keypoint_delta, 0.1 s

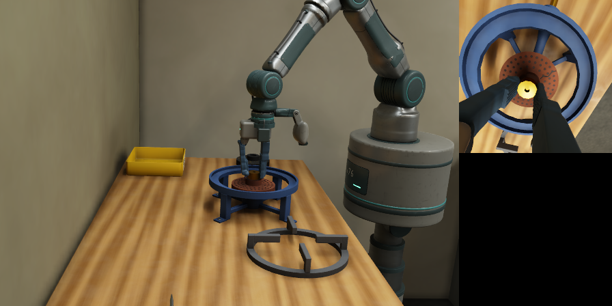R 101 414 1337, 0 100 -2, 100 0 7, 30. Camera 522, 1 26 97, 100 -4 0

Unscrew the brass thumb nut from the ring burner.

R500499508532501496467501510
